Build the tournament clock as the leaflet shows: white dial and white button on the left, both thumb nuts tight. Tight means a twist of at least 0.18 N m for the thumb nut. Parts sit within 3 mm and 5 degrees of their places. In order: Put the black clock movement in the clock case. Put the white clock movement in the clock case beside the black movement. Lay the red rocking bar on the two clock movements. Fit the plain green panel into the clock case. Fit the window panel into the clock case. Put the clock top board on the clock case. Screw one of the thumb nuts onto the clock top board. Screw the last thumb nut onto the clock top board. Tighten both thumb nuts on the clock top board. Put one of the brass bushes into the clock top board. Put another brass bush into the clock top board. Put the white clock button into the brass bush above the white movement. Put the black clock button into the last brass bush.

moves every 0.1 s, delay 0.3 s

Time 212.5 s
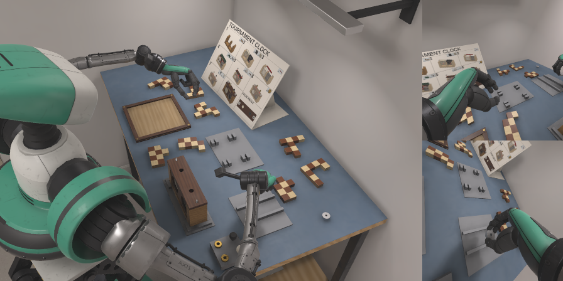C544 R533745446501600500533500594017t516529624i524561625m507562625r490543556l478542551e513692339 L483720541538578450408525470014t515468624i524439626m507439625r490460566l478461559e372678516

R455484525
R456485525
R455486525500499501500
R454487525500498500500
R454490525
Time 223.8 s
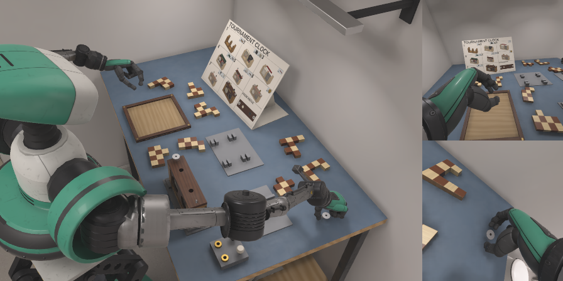C544 R596767442500600499592501539040t515519624i523574625m506575625r490540566l479539559e521679378 L431721557552578466423525441014t515468624i524439626m507439625r490460566l478461559e333664503

Rt500504500i500496500m500495500
Rt500504500i500496500m500495500
Rt500503500i500496500m500495500
Rt500503500i500496500m500495500
Rt500503500i500496500m500495500
Rt500503500i500496500m500495500
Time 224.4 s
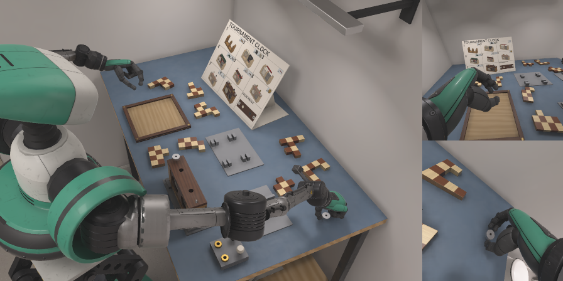C544 R596767442500600499592500539031t515524624i523570625m506569625r490540566l479539559e521679378 L431721557552578466423525441014t515468624i524439626m507439625r490460566l478461559e333664503

Rt500504500i500496500m500495500
Rt500499500i500496500m500500499
Ri500496500m500501499
Rt500502500i501500500m500498500
Rt501510498i500499499m500495499r500500499l500500499
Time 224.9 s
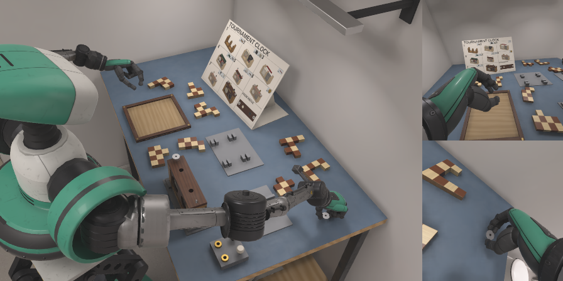C544 R596767442500600499592500539021t515527624i523563625m506562626r490540566l479539559e521679378 L431721557552578466423525441014t515468624i524439626m507439625r490460566l478461559e333664503

Rt501515497i499496499m500493498r500500497l500500497
Ri499495498
Ri499494498m499493497r500500497l501500497
Rr500500497l501501498
Rl501501498
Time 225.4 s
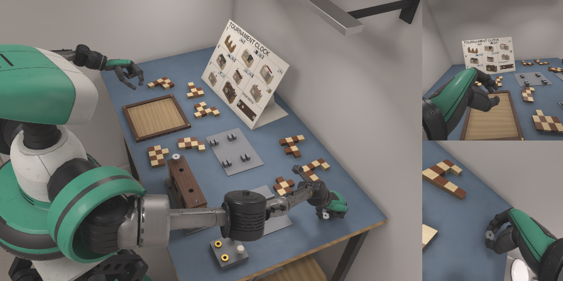C544 R596767441500600499592500539019t515528624i524562625m506562626r490540565l479539558e521679378 L431721557552578466423525441014t515468624i524439626m507439625r490460566l478461559e333664503

Rr500500497l500500498
R501499500t501513496m500493497l500500498
R501495500t501514496r500501497l500500498
R500489500i499494498l500501498
R499483500
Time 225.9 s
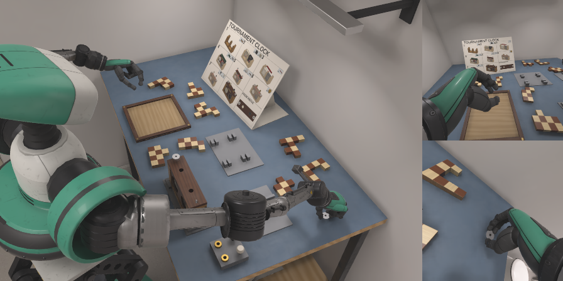C544 R596767442500600499592500539018t515528624i524561625m506561625r490540560l479540554e521679378 L431721557552578466423525441014t515468624i524439626m507439625r490460566l478461559e333664503

R499479500t501508498i500497500m500496499r499501498l500501499e505483492
R500480500l500501499
R500485500r499501499
R500492500r500501499
R500497500
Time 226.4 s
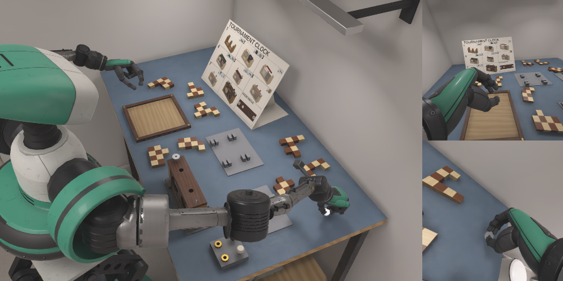C544 R596760442500600499592500539011t515533623i523558624m506559624r490541557l479541552e522674375 L431721557552578466423525441014t515468624i524439626m507439625r490460566l478461559e333664503

hold
hold
hold
B499504496
B497510488
B496517479
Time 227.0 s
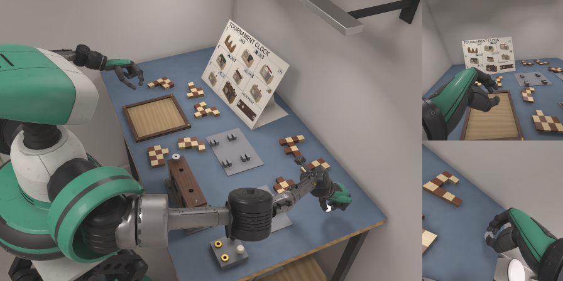C544 R596756441500600499592500539010t516533623i524559625m506558625r490543556l478542551e523671374 L431721557552578466423525441014t515468624i524439626m507439625r490460566l478461559e333664503

B494523470
B493530462
B492535455
L499500501 B491540448
B490544443
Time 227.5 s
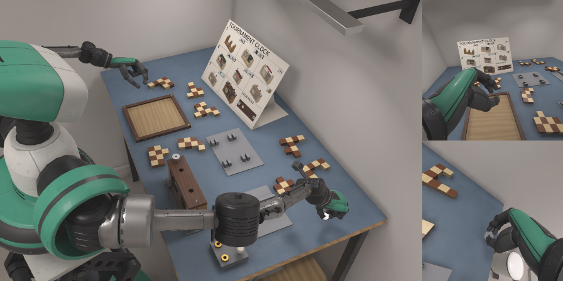C544 R591757432500600499595500532010t516533623i524559625m506558625r490543556l478542551e515671371 L436720560549578462419525447014t515468624i524439626m507439625r490460566l478461559e333664511

B489548439
B489550436
B489551435
B489551435
B489550436
